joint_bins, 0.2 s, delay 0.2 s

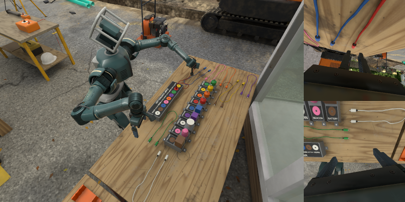R joints 132 75 -111 96 -78 108 -159, 399 -442 235, 0 0 -100, 0 -100 0, 110. L joints 95 35 -119 67 59 -90 -61, 590 438 55, 9 76 -64, -99 13 1, 24. Torso joints 370. Base. Camera 644 -887 988, -24 63 -74, 95 31 -4

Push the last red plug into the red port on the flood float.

128 128 128 128 128 128 128 255 123 128 128 121 127 135 126 57 128 128 128 128
